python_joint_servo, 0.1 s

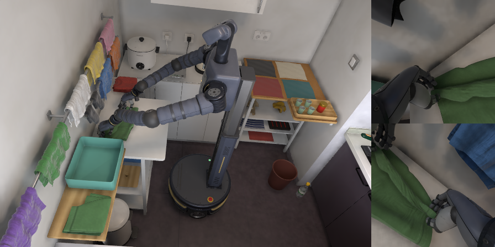R joints 44 26 -66 82 20 -61 57, 604 -116 37, -1 0 -100, 100 2 -1, 25, tips 15 28 124, 21 68 126, 4 67 125, -13 67 122, -28 68 110. L joints 75 18 -114 58 49 -38 74, 688 131 37, 0 0 -100, -100 -3 0, 23, tips 15 -28 124, 21 -66 126, 4 -66 125, -13 -66 122, -28 -67 110. Torso joints 849. Base. Camera 255 1236 1370, -4 -69 -73, -99 -5 9
right.servo_j([0.768, 0.459, -1.150, 1.431, 0.354, -1.072, 0.991])
right.gripper.move(0.025)
right.move_thumb(0.015, 0.028, 0.124)
right.move_index(0.021, 0.068, 0.126)
right.move_middle(0.004, 0.067, 0.125)
right.move_ring(-0.013, 0.067, 0.122)
right.move_little(-0.028, 0.068, 0.110)
left.servo_j([1.301, 0.306, -1.994, 1.008, 0.858, -0.662, 1.298])
left.gripper.move(0.023)
left.move_thumb(0.015, -0.028, 0.124)
left.move_index(0.021, -0.066, 0.126)
left.move_middle(0.004, -0.066, 0.125)
left.move_ring(-0.013, -0.066, 0.122)
left.move_little(-0.028, -0.067, 0.110)
torso.move(0.849)
base.move(0.000, 0.000, 0.000)

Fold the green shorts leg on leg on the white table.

right.servo_j([0.773, 0.453, -1.149, 1.415, 0.358, -1.063, 0.984])
right.gripper.move(0.029)
right.move_thumb(0.015, 0.025, 0.124)
right.move_index(0.021, 0.069, 0.125)
right.move_middle(0.004, 0.070, 0.125)
right.move_ring(-0.013, 0.068, 0.122)
right.move_little(-0.028, 0.071, 0.109)
left.servo_j([1.298, 0.296, -1.991, 0.986, 0.872, -0.655, 1.279])
left.gripper.move(0.030)
left.move_thumb(0.015, -0.025, 0.124)
left.move_index(0.021, -0.068, 0.125)
left.move_middle(0.004, -0.069, 0.125)
left.move_ring(-0.013, -0.068, 0.122)
left.move_little(-0.027, -0.071, 0.109)
